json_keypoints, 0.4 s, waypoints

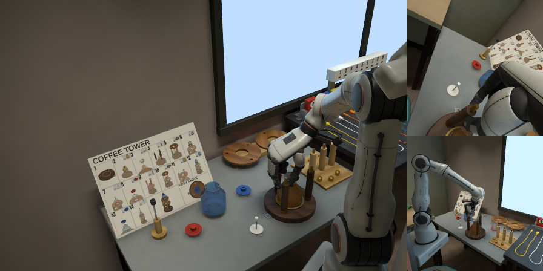R 374 -192 154, 0 2 -100, 64 77 1, 9, tips 20 44 177, 22 84 178, 10 63 99, -14 59 88, -31 58 79. Base. Camera -84 663 935, 59 -62 -52, -75 -66 -7
{"arm": {"points": [374.8, -193.6, 273.6, 365.2, -202.8, 153.5, 383.7, -180.6, 153.7], "thumb": [20.1, 43.5, 176.9], "index": [22.4, 84.3, 178.0], "middle": [9.6, 62.9, 98.7], "ring": [-13.9, 59.0, 87.7], "little": [-30.6, 58.3, 79.3]}, "base": [0.0, 0.0, 0.000]}

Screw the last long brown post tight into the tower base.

{"arm": {"points": [374.2, -192.4, 273.7, 363.5, -202.5, 153.6, 383.7, -178.3, 153.9], "thumb": [9.3, 43.4, 175.9], "index": [33.4, 86.0, 177.8], "middle": [9.6, 62.8, 98.2], "ring": [-14.0, 58.9, 87.4], "little": [-30.5, 58.3, 78.9]}, "base": [0.0, 0.1, 0.000]}
